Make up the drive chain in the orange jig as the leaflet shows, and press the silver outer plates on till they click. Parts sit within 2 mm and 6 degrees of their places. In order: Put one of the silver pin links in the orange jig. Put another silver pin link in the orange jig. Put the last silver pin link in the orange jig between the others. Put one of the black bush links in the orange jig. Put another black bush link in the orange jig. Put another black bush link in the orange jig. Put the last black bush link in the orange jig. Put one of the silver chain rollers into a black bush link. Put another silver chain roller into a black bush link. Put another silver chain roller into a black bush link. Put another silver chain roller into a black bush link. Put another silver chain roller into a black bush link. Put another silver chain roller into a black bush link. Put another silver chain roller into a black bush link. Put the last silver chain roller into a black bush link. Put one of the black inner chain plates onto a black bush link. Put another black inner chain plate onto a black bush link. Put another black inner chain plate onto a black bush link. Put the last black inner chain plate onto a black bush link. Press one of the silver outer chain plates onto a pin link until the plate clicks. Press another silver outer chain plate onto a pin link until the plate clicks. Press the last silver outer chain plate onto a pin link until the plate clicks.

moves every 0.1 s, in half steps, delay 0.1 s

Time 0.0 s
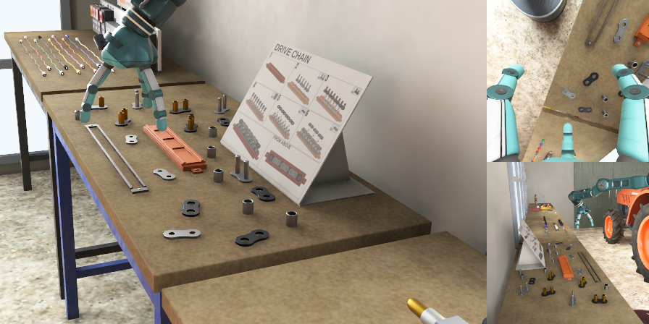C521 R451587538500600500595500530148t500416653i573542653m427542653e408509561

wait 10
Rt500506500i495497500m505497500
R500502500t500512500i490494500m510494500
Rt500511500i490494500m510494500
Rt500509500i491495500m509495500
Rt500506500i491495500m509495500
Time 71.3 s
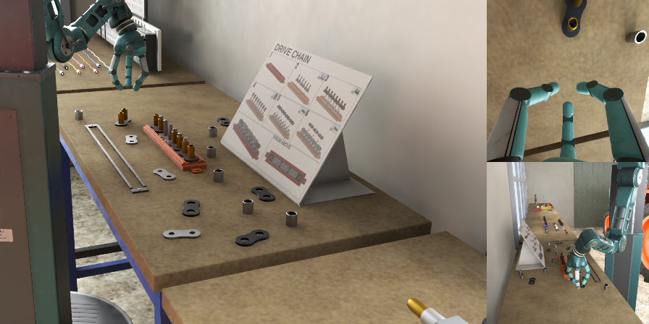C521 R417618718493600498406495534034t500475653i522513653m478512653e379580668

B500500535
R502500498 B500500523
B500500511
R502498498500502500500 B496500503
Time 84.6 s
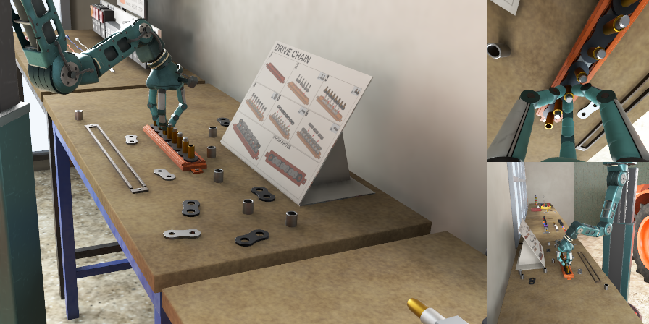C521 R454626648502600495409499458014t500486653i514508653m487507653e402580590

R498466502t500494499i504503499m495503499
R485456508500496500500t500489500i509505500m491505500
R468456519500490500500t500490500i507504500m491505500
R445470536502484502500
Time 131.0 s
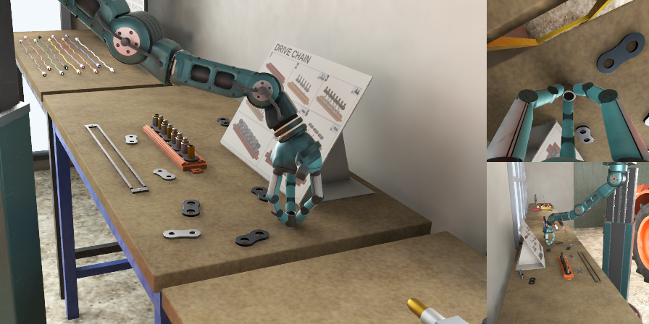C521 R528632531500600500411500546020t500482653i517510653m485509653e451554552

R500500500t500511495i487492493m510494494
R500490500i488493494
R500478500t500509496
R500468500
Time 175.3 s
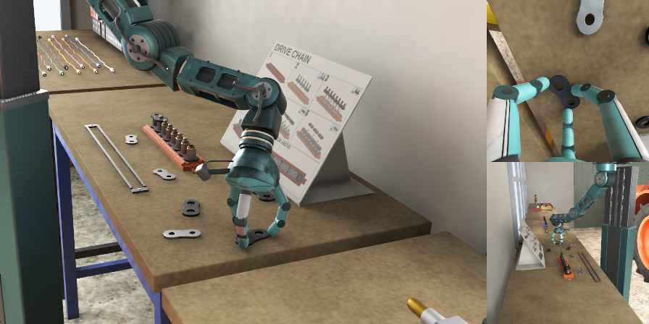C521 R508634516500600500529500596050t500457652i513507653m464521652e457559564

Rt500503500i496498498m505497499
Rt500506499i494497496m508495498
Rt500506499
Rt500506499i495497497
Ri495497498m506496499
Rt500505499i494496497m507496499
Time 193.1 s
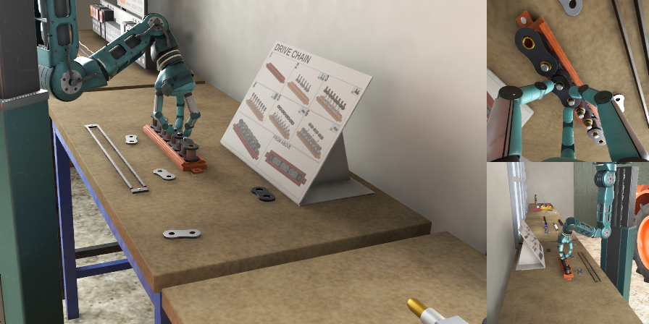C521 R463622626501600500420501560039t500465651i510506651m467519652e403585592

hold
Rt500507498i490494493m514492496
R500498500t500499500i507504499m504497499
Rt500489501i526515501m494504500
R500494500t500486502i532519502m490506501
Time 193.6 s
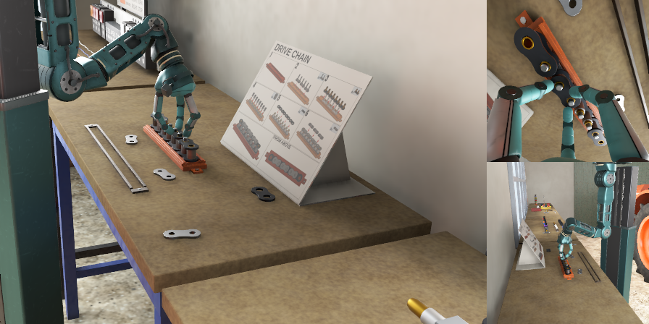C521 R463622626501600500420501560041t500465651i512507650m468518652e403585592

R501484497t500488501m488507501
R504474494500502500500m493504500
R520474477500512500500m498501500
R535482455500520500500
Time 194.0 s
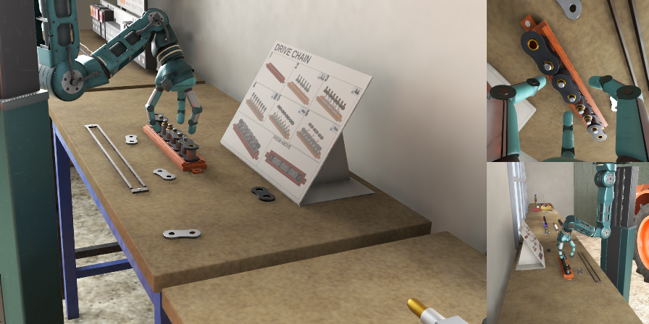C521 R464618624501600500421501561081t500451653i541524653m457525652e404585593

R548488440500526500500
R554492430500530500500
R555498427500532500500
R557500426497532499500
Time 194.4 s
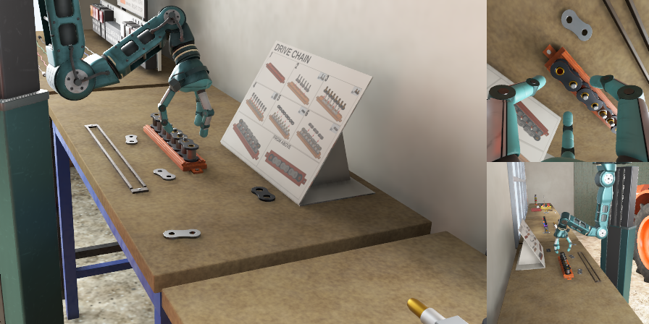C521 R474616611500600501435500576082t500451652i542524653m458525653e408584595

R555502427497532499500
R552504431499530498500
R545506439499526498500
R537506450497520499500
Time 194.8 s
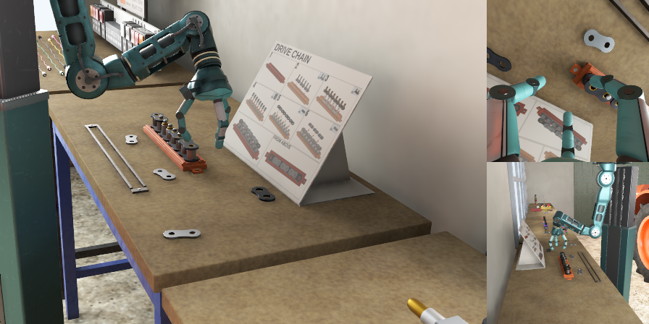C521 R486616595501600500455500589082t500451652i542524653m458525653e417583596

R527510466498514501500
R516510478500510500500
R508506489499506498500
hold
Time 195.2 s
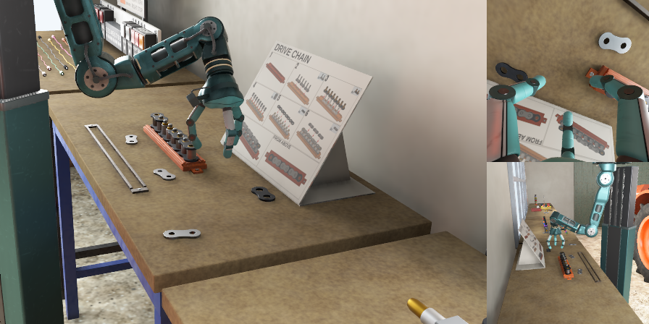C521 R491618588500600500464500593082t500451652i542524653m458525653e423582596

hold
hold
hold
B499500501
B494500508
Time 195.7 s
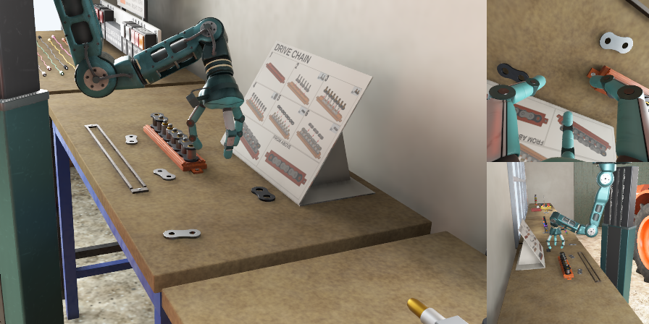C521 R491618588501600499464501593082t500451652i542524653m458525653e423582596

B483500521
B471499532
R494498496 B461499539
B453499548
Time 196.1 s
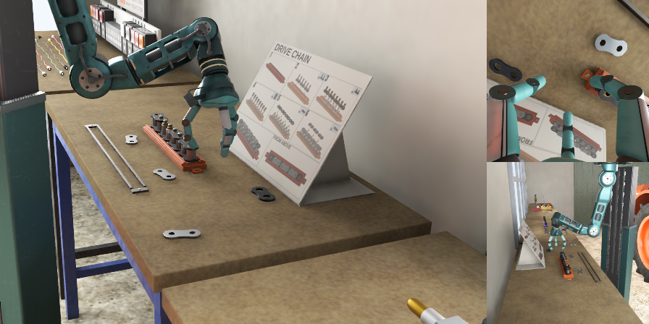C521 R487619591500600499457501590082t500451652i542524653m458525653e418582592

R499498496 B448498558
B445498565
B444498566
B447498564
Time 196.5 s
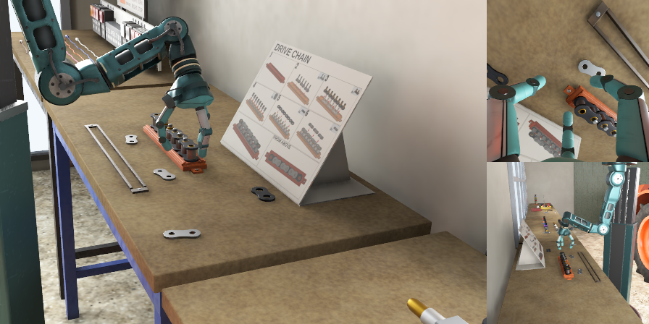C521 R473618587501600500441501581082t500451652i542524653m458525653e405582576

B452498560
B460499550
B469500538
B481500525
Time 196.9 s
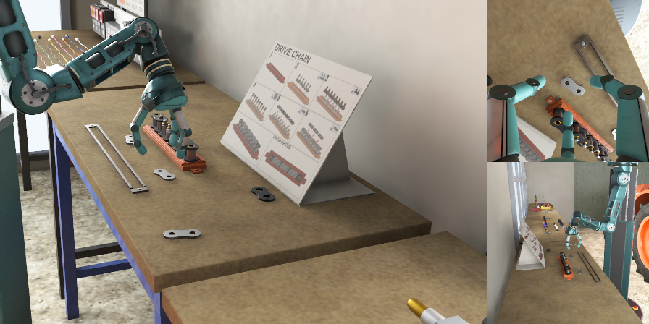C521 R460618581501600500427501569082t500451652i542524653m458525653e396582558

B492501512
R502502504
hold
hold
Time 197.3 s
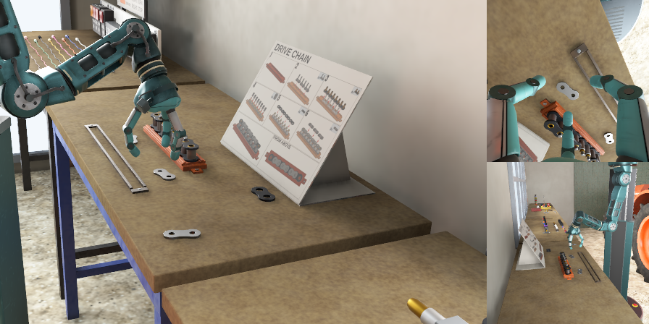C521 R458618579501600500425501566082t500451652i542524653m458525653e394582554

hold
hold
hold
hold
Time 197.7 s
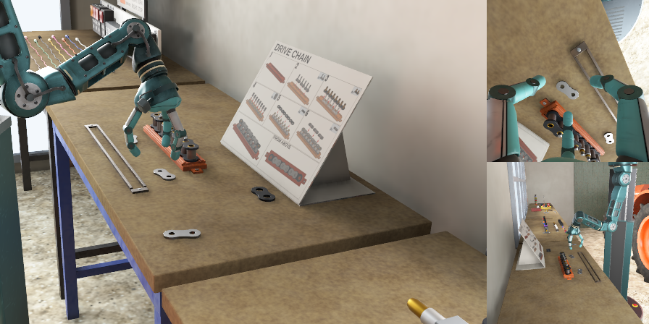C521 R458618580501600500424501565082t500451652i542524653m458525653e394582554

R516498498 B500500500
R532494493
R548498485500498500500
R564504483
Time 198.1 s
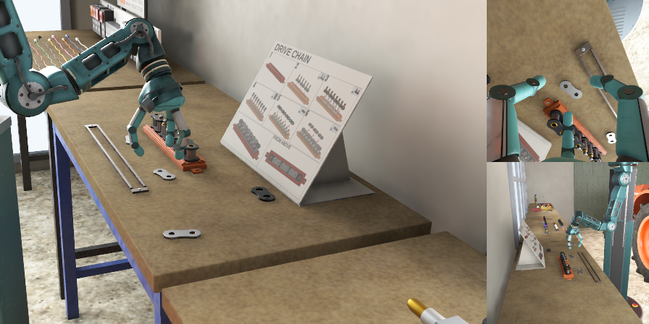C521 R461618579501600500424501565082t500451652i542524653m458525653e397582555

R576508480500496500500
R586510478500496500500
R588514478
R588516478500498500500
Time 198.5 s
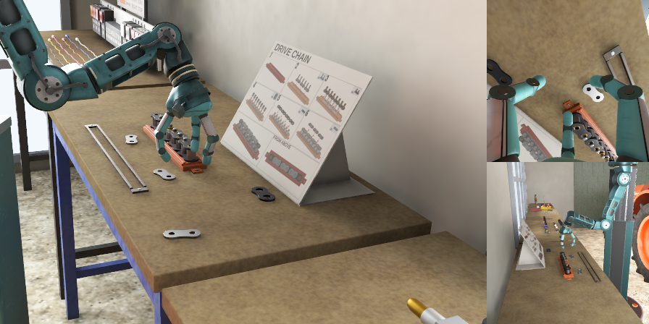C521 R477620575500600500423500563082t500451652i542524653m458525653e407579557

R589518476500496498500
R589518476500496498500
R586518478500496498500
R582520480
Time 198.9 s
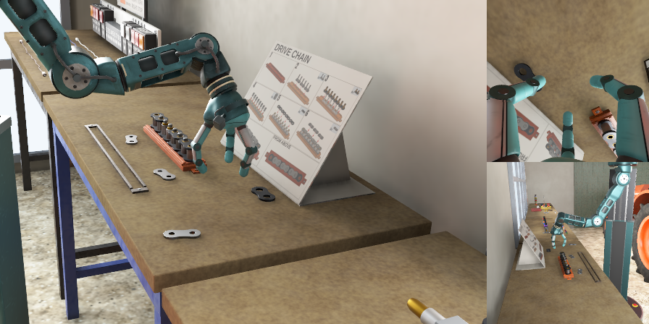C521 R497624570499600500421500562082t500451652i542524653m458525653e422572558

R570522483500498498500
R554520487
R532522493
R514522496
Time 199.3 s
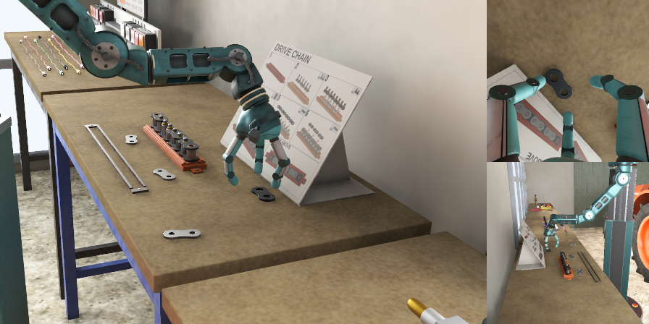C521 R512628566499600500420500560082t500451652i542524653m458525653e436561559

R504514500
hold
hold
Ri493496500
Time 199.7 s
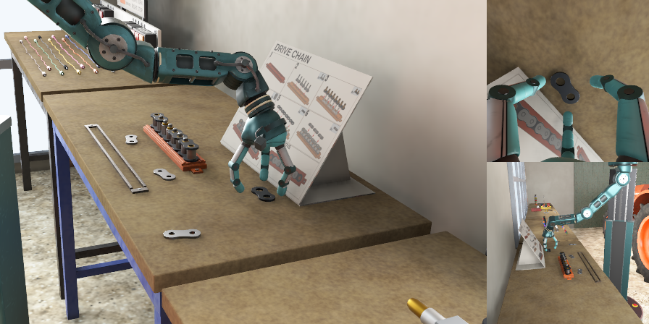C521 R514631565500600500420500560082t500451652i542524653m458525653e438559559

Ri496498501
Ri496498501
Ri496498501
Ri495497501
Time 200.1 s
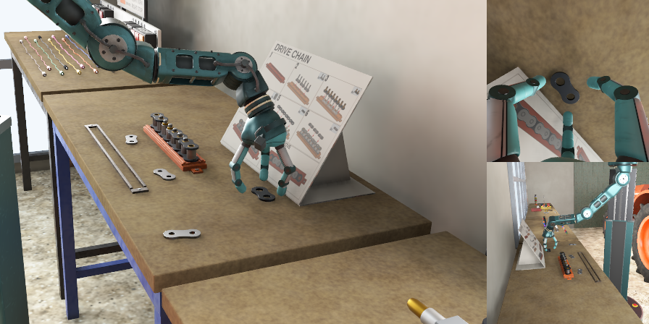C521 R514631565500600500420500560078t500451652i538522653m458525653e438559559

Ri495497501
Ri494497500
Ri494496500
Ri494496499
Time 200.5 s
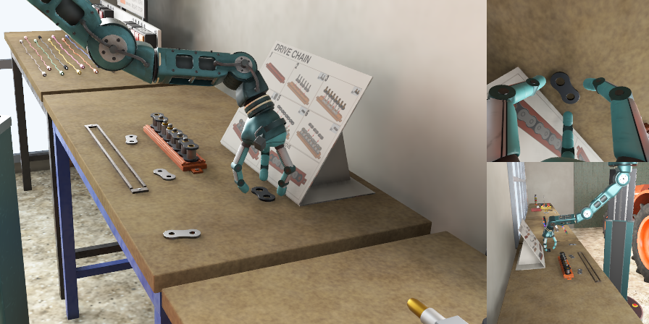C521 R514631565500600500420500560073t500451652i532518654m458525653e438559559

Ri494496499
Ri494496499
Ri494497499
R500502500t500503500m502499500
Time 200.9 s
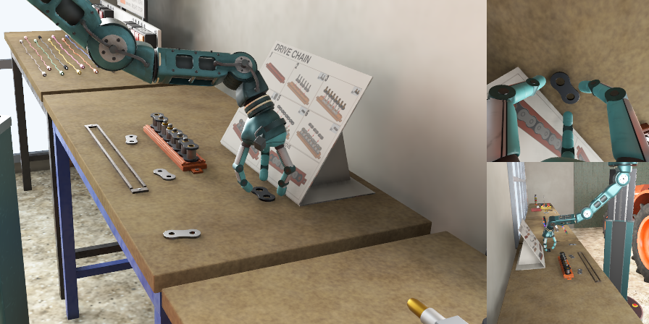C521 R514631565500600500420500560068t500451652i524514653m458525653e438559559

R498508500t500505500i494497499m504497500
R496514500t500505500i495497500
R496516500t500505500i495497500m504497500
R500514500t500505500i495497500m505497500
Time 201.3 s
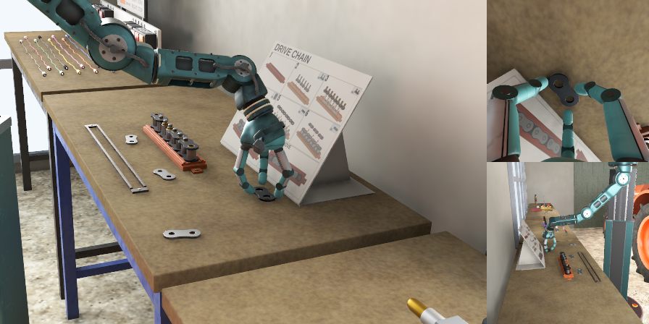C521 R514633565500600500420500560057t500455653i518511653m461522653e438559559

Rt500505500i495497500
Rt500499500i495497500m505497500
R498504500500498502500t500498500i495497500m505497500
Ri497498500m500500499
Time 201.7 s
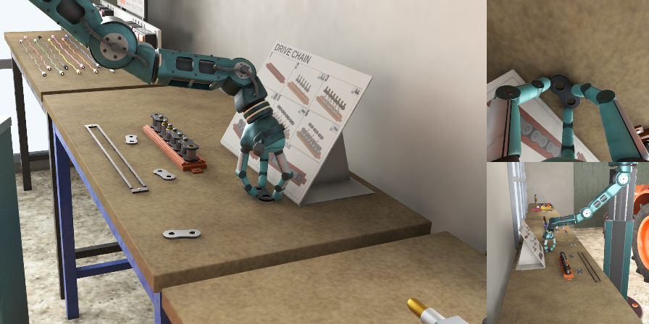C521 R514634565500600500420500560049t500458653i513508653m465520653e439558559

Rt500507499i494496496m506496498
Rt500508499i493496496m508496498
hold
Rt500506499
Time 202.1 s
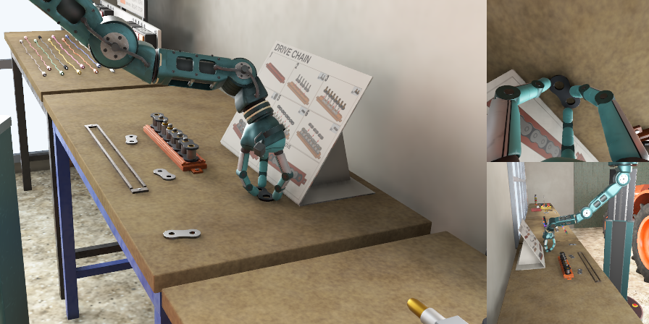C521 R514634565500600500420500560043t500461652i510506651m467519652e439558559

Rt500505499i494497497m506496499
Rt500505499i493496496m507496498
Rt500505499i492495495m508495498
Rt500505499i491495495m510494498
Rt500506498i490494494m511494497
R498504500t500507498i489493493m512493496
Rt500508498i488493493m513492496
R498502500t500509498i487492492m514492496
Rt500510497i486492491m515491495
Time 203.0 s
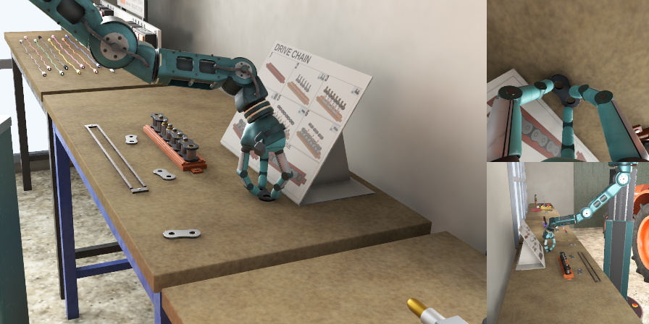C521 R514634565500600500420500560039t500465651i510506651m468518652e439558559

hold
R498500500
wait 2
R500498500
hold
R500496500
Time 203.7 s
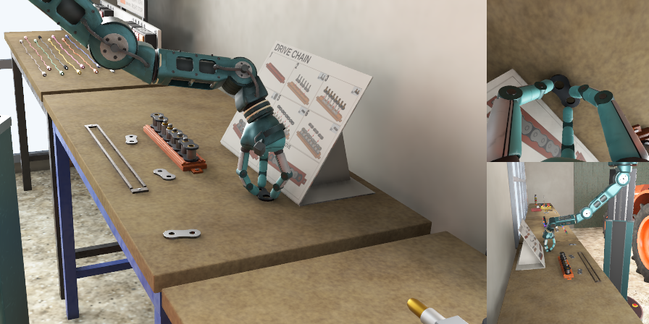C521 R514634565500600500420500560039t500465651i510506651m468518652e439558559

R500492500
R500488500
R500480500
R500474500
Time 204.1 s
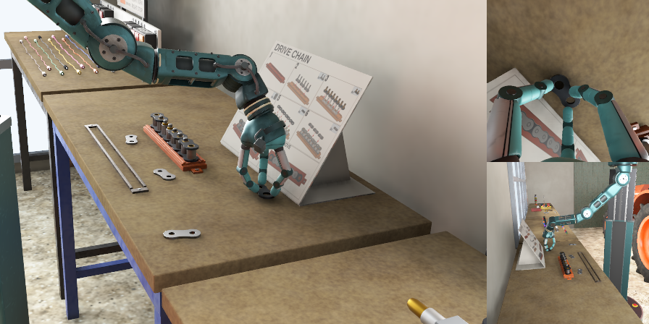C521 R514632565500600500420500560039t500465651i510506651m468518652e438559559

R498470500
R498470500
R500482500
R500494500
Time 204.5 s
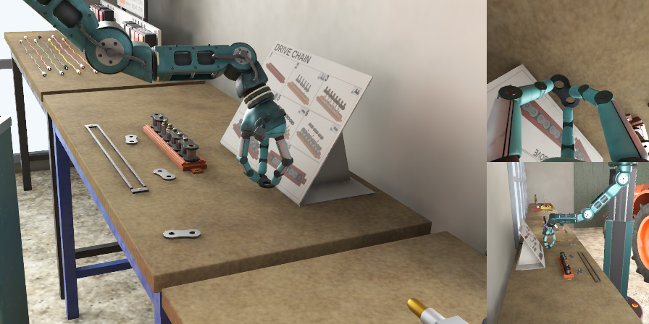C521 R514626565500600500420500559039t500465651i510506651m468518652e437560558

hold
hold
R492490510
R481480524
R467478541
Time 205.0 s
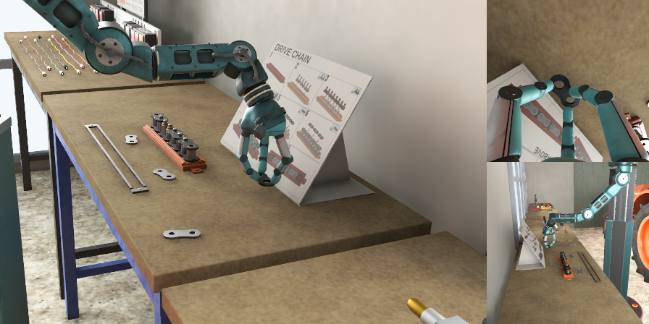C521 R513625566500600500420500560039t500465651i510506651m468518652e436561559

R457480555
R449482569
R442484577
R438486581500500500500
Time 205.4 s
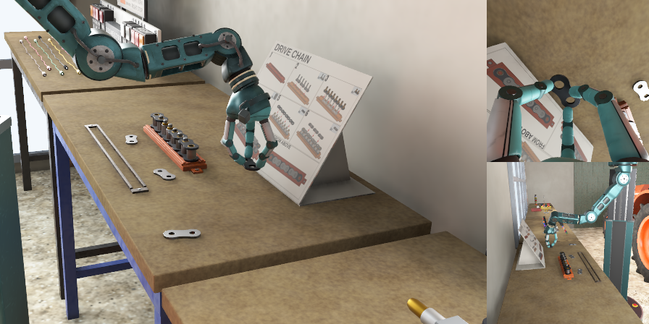C521 R505620578500600500420500560039t500465651i510506651m468518652e429565563

R438488581
R438488581
R438490581
R438492581
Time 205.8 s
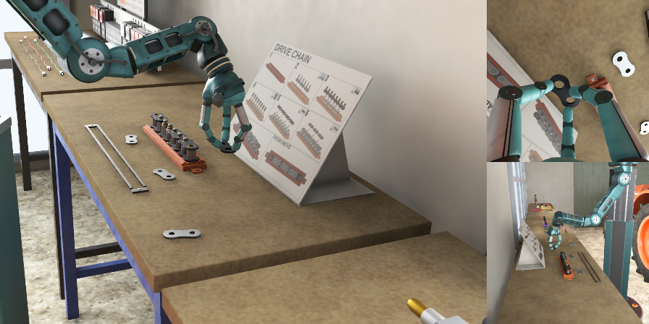C521 R491618595501600500420501560039t500465651i510506651m468518652e422568570

R438492581502500500500
R440492581
R440494581500500500500
R438494581
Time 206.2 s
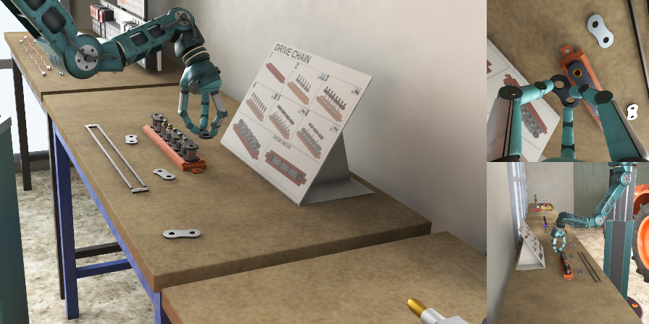C521 R477616613501600500420501560039t500465651i510506651m468518652e416568578

R438494583
R440496581
R442498577
R449502565
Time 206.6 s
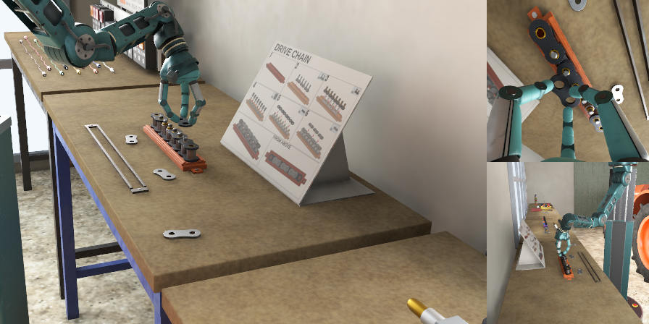C521 R464615631501600500420501560039t500465651i510506651m468518652e411564588

R459504553
R475510533
R488516516
R496512504
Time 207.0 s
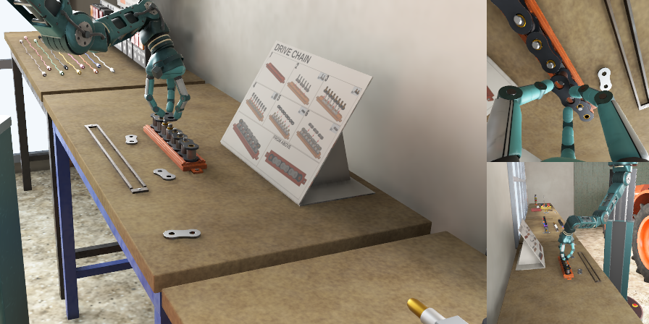C521 R455616643501600500420501560039t500465651i510506651m468518652e408559595

R500504500
hold
hold
R502502500
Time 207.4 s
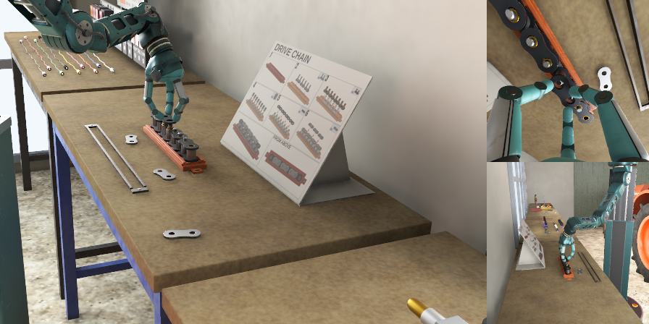C521 R455618643501600500420501560039t500465651i510506651m468518652e408559596

R502506500
R502510500
R502512500500500498500
R500510500
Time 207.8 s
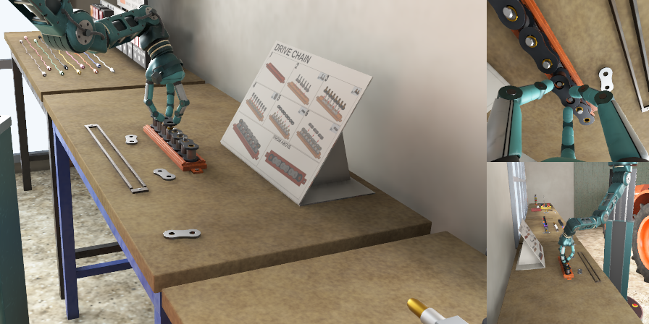C521 R455620643501600500420501560039t500465651i510506651m468518652e408559596

R498510500
R500510500
R500508500
hold
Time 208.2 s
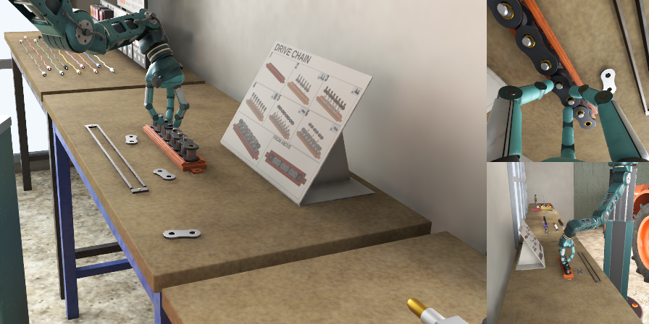C521 R455622643502600500420501560039t500465651i510506651m468518652e408559596

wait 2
Rt500508498i490494493m513492496
R500498500t500500499i506503499m505497499
R500496500t500492501i524514502m495503501
R500494500t500489501i530517502m491505501
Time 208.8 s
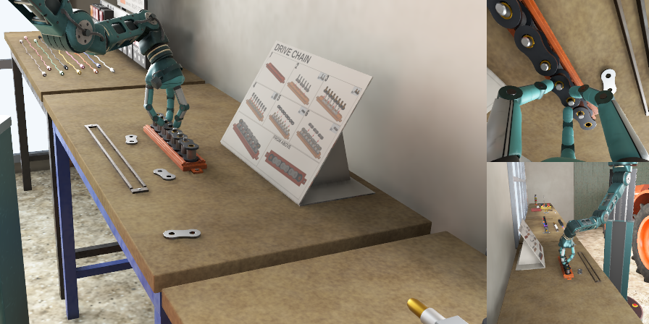C521 R455622643502600500420501560040t500464651i511506651m469518652e408559596

R500486500t500490501m489506500
R496474500m494504500
R478470504500506500500
R456478507500512502500
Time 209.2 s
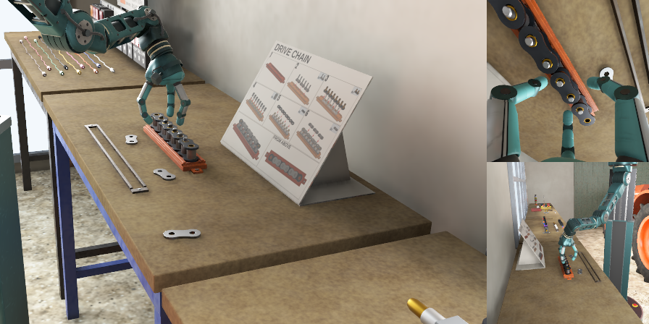C521 R455619643502600500420501560075t500454652i539522653m460523652e408559596

R436494513500516502500
R424514514500520502500
R424532512500520502500
R434544511500516502500
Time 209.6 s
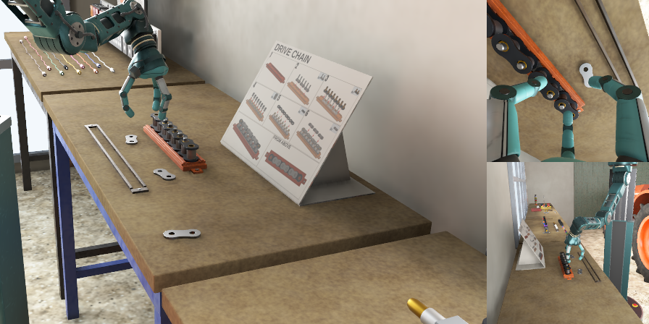C521 R442617646501600500427500569077t500453652i540523653m459524652e402561597

R452548509500512500500
R470546505500508500500
R486538502
R496528500
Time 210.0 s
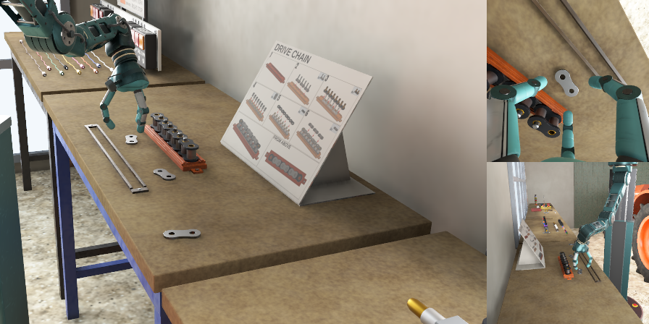C521 R431627647501600500435501576077t500453652i540523653m459524652e398561599

R500514500
hold
hold
hold
R500500500
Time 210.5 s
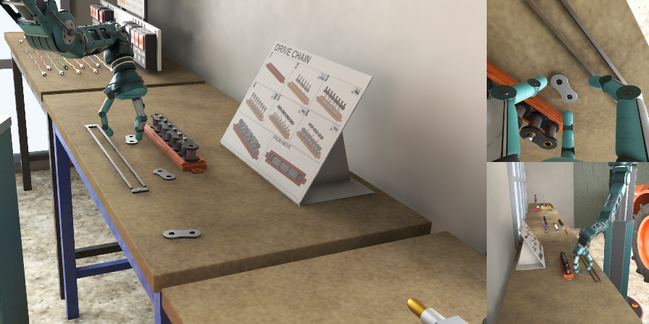C521 R430631647501600500435500576077t500453652i540523653m459524652e398560599

Ri495497501
Ri496498501
Ri496498501
Ri495497501
Ri495497500
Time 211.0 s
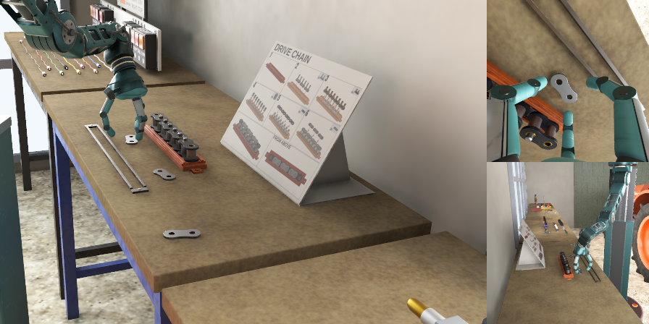C521 R430631647501600500435500576074t500453652i536521654m459524652e398560599

Ri494497500
Ri494497500
Ri494497500
Ri494497499
